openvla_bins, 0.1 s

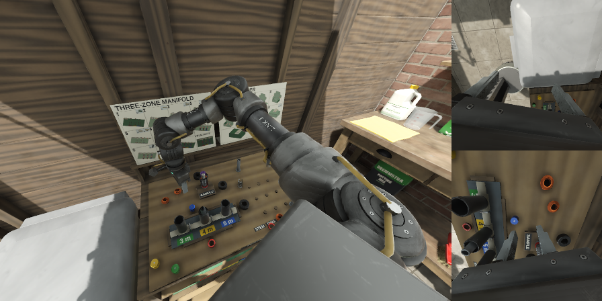R -190 159 665, 1 78 63, -62 -49 62, 40. L -522 281 204, 0 77 64, -7 -64 77, 110. Base. Camera 693, 0 -77 -64

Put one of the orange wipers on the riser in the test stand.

118 128 142 128 126 127 92 128 128 128 128 128 128 255 128 128 128
